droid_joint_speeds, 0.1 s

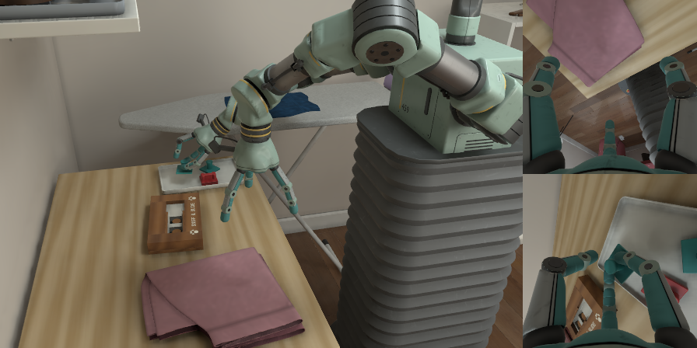R joints 53 57 -71 93 45 -59 -101, 633 -408 861, 70 -13 -70, -69 13 -71, 27, tips 0 -28 146, 16 8 149, -17 8 149. L joints 125 14 -141 97 145 -62 160, 510 116 1019, 0 0 -100, 0 -100 0, 142, tips 0 82 147, 71 -41 147, -71 -41 147. Torso joints 399. Base. Camera 683 968 1568, -19 -85 -49, -98 21 1

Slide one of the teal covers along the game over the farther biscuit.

[0.12, -0.37, 0.00, 0.09, 0.05, -0.50, 0.28, 0.92, 0.000, 0.000, 0.000, 0.000, 0.000, 0.000, 0.000, 0.000, 0.000, 0.00, 0.00, 0.00, 0.00, 0.00, 0.00, 0.00, 0.00, 0.000, 0.000, 0.000, 0.000, 0.000, 0.000, 0.000, 0.000, 0.000, 0.000, 0.000, 0.000, 0.00]
